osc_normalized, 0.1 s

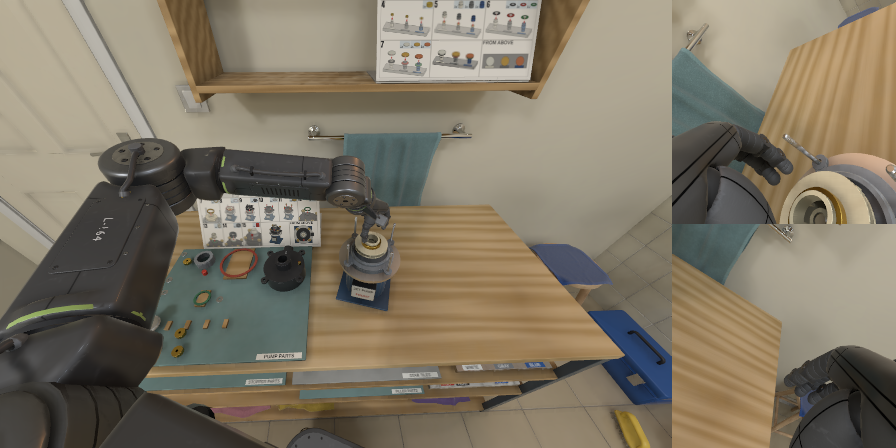R 419 -385 383, 0 0 -100, 100 0 0, 81, tips 13 -10 103, 18 89 104, 3 90 105, -11 90 102, -24 88 86. L 537 60 232, 0 1 -100, -91 43 0, 56, tips 13 -5 105, 20 -73 106, 5 -73 105, -8 -34 55, -18 -33 50. Base. Head 18 42. Camera 133 24 612, 71 23 -67, 31 -95 0

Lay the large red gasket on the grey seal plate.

[0.000, 0.000, 0.000, 0.000, 0.000, 0.000, -1.00, 0.000, 0.000, 0.000, 0.000, 0.000, 0.000, 0.000, 0.000, 0.000, 0.000, 0.000, 0.000, 0.000, 0.000, 0.000, 0.000, 0.000, 0.000, 0.000, 0.000, 0.000, -0.38, 0.000, 0.000, 0.000, 0.000, 0.000, 0.000, 0.000, 0.000, 0.000, 0.000, 0.000, 0.000, 0.000, 0.000, 0.000, 0.000, 0.000, 0.000, 0.000, 0.000]
